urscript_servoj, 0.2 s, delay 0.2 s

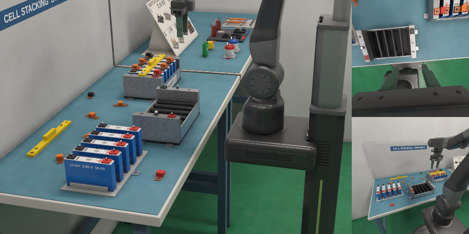R joints 4 1 94 0 85 -3, 367 -85 326, -1 0 -100, 0 -100 0, 51. Torso joints 484. Base. Camera -181 1769 845, 27 -87 -40, -96 -29 -3
servoj([0.0611, 0.0229, 1.6481, -0.0047, 1.4757, -0.0609])
rq_move(137)
set_torso([0.484])
set_base([0.000, 0.000, 0.0000])

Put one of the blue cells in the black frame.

servoj([-0.2398, 0.1221, 1.7109, 0.0039, 1.3106, 0.2389])
rq_move(155)
set_base([0.000, 0.000, -0.0001])
